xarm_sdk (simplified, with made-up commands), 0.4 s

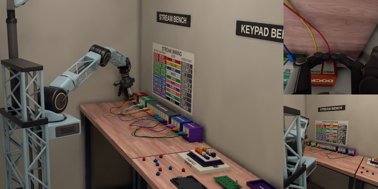R 886 471 44, 17 -1 -98, 22 98 3, 0, tips 0 -10 158, 30 124 157, 0 9 161, -30 123 158. Base. Camera -901 -2157 818, 57 79 -23, 81 -58 1
arm.set_servo_cartesian([885.6, 471.2, 44.1, 178.4, 9.9, 167.1])
arm.set_gripper_position(0)
arm.move_thumb(0.0, -10.4, 158.3)
arm.move_index(30.3, 124.4, 157.3)
arm.move_middle(0.0, 8.8, 161.3)
arm.move_ring(-30.3, 123.5, 158.2)
base.move(0.0, 0.0, 0.0)

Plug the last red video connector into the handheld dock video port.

arm.set_servo_cartesian([898.1, 462.8, 43.7, 178.3, 10.2, 167.1])
arm.move_thumb(0.0, -6.0, 155.4)
arm.move_index(30.3, 114.8, 165.1)
arm.move_middle(0.0, -0.3, 155.3)
arm.move_ring(-30.3, 113.9, 165.3)
base.move(-0.1, 0.0, 0.0)
